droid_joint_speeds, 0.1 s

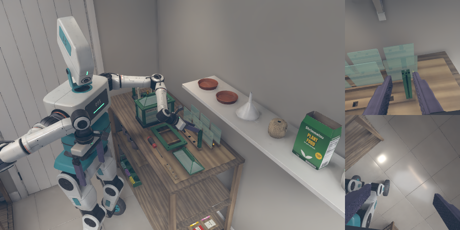R joints 159 73 -130 119 -62 105 -136, 321 -349 342, 0 0 -100, 0 -100 0, 128. L joints 84 34 -97 99 -146 101 112, 600 279 182, 57 56 -60, 71 -70 1, 42. Torso joints 396. Base. Camera 888 -999 1159, -26 79 -56, 95 32 0

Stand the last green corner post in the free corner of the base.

[-0.01, 0.01, -0.01, 0.01, -0.02, -0.01, 0.00, 0.00, 0.03, -0.24, -0.27, -0.26, 0.01, -0.02, 0.22, 0.67, 0.005, 0.000, 0.000, 0.00]
